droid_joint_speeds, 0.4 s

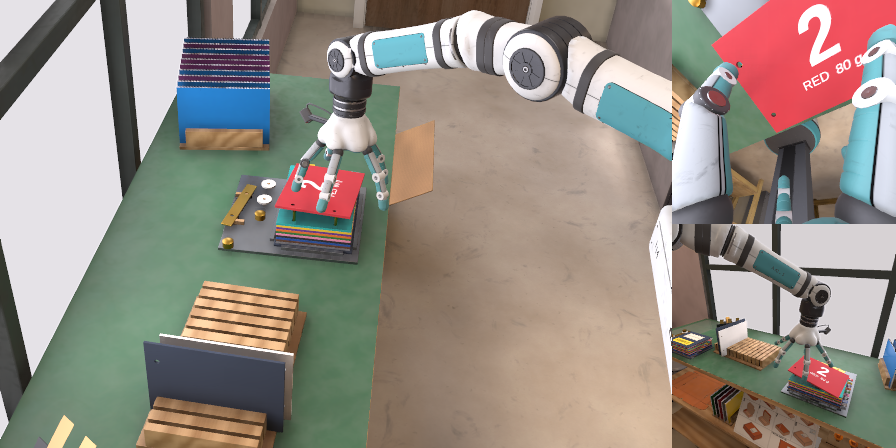R joints 36 78 39 7 70 133, 642 -391 140, -4 17 -99, -99 -13 1, 158, tips 0 -89 147, 113 -36 129, 53 73 147, -53 73 146, -112 -37 130. Torso joints 841. Base. Camera 462 920 1076, 11 -78 -61, -98 -19 6

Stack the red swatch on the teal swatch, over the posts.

[0.09, 0.16, -0.28, 0.04, 0.07, 0.18, 0.00, 0.000, 0.000, 0.000, 0.000, 0.000, 0.000, 0.000, 0.000, 0.000, 0.000, 0.000, 0.000, 0.000, 0.000, 0.000, 0.000, 0.000, 0.000, 0.000]
